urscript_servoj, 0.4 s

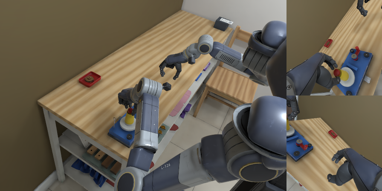R joints 104 54 -95 117 51 -66 7, 398 -346 174, 0 0 -100, 100 8 0, 45, tips 15 17 124, 24 77 125, 6 77 125, -10 40 66, -22 39 59. L joints 17 43 -74 97 24 -74 30, 457 -55 150, 0 0 -100, -82 58 0, 29, tips 15 -23 125, 24 -67 125, 6 -67 125, -10 -42 58, -22 -40 52. Torso joints 662. Base. Camera 212 556 820, 24 -71 -66, -89 -43 15
servoj([1.8115, 0.9405, -1.6496, 2.0487, 0.8934, -1.1464, 0.1252]) # right
rq_move(136) # right
set_thumb([0.015, 0.017, 0.124]) # right
set_index([0.024, 0.077, 0.125]) # right
set_middle([0.006, 0.077, 0.125]) # right
set_ring([-0.010, 0.040, 0.066]) # right
set_little([-0.022, 0.039, 0.059]) # right
servoj([0.3017, 0.7511, -1.2862, 1.6944, 0.4266, -1.2920, 0.5293]) # left
rq_move(177) # left
set_thumb([0.015, -0.023, 0.125]) # left
set_index([0.024, -0.067, 0.125]) # left
set_middle([0.006, -0.067, 0.125]) # left
set_ring([-0.010, -0.042, 0.058]) # left
set_little([-0.022, -0.040, 0.052]) # left
set_torso([0.662])
set_base([0.000, 0.000, 0.0000])

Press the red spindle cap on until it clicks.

set_index([0.024, 0.078, 0.126]) # right
set_ring([-0.010, 0.041, 0.066]) # right
set_little([-0.021, 0.039, 0.059]) # right
servoj([0.2998, 0.7588, -1.2788, 1.7032, 0.4339, -1.3045, 0.5299]) # left
rq_move(172) # left
set_index([0.024, -0.070, 0.125]) # left
set_middle([0.006, -0.070, 0.125]) # left
set_ring([-0.010, -0.040, 0.064]) # left
set_little([-0.021, -0.039, 0.057]) # left
